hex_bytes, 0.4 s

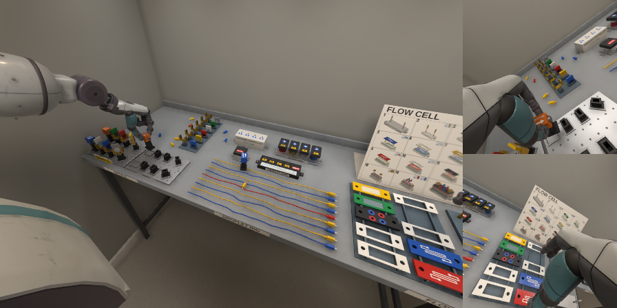R 480 339 184, 0 100 0, 59 0 81, 119, tips 21 -14 152, 30 130 154, 6 130 155. L -369 434 649, 1 100 -1, -48 0 -88, 10, tips 22 -37 153, 24 -79 155, 9 -56 79. Base. Head 36 40. Camera 561, 0 64 77, 100 0 0

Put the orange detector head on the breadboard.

8008008008008008000008008008008008008008008008007327EA9277EC80369EFFF800800800800800800800800800800800800800800
